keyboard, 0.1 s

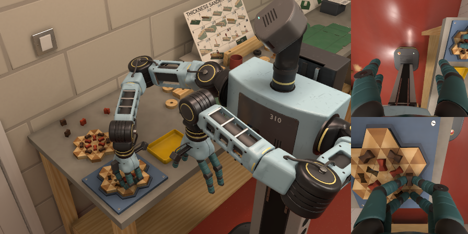R -186 958 883, -1 100 0, 70 0 -71, 6, tips 19 -11 131, 19 11 130, -19 8 129, -19 -8 129. L 36 756 727, 0 100 0, -70 0 71, 112, tips 19 66 131, 19 -66 131, -19 -66 131, -19 66 131. Base. Camera 1001, -2 61 79, 100 3 0

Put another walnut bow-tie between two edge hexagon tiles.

R> x6
